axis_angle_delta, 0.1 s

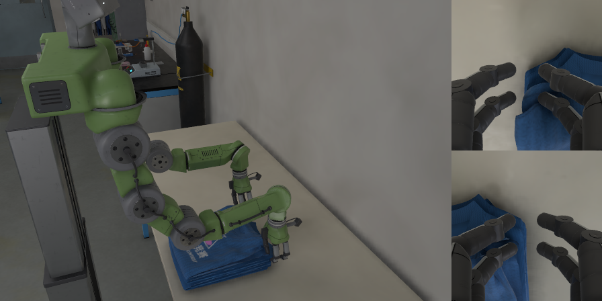R 541 -131 80, 7 10 -99, 0 -100 -10, 22, tips 18 -19 147, 18 19 147, -18 19 147, -18 -19 147. L 540 156 79, 7 -8 -99, 0 -100 8, 23, tips 18 20 146, 18 -19 146, -18 -20 147, -18 22 147. Base. Camera 50 -985 982, 30 84 -46, 94 -34 0

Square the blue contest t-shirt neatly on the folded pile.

right position: 0.1 0.0 1.2; gripper: 2.2; thumb: 0.0 0.0 0.0; index: 0.0 0.0 0.0; middle: 0.0 0.0 0.0; ring: 0.0 0.1 0.0
left position: 0.1 0.0 1.2; gripper: 2.4; thumb: 0.0 0.0 0.0; index: 0.0 -0.1 0.0; middle: 0.0 0.0 0.0; ring: 0.0 -0.1 0.0
base: 0.0 0.0 0.0
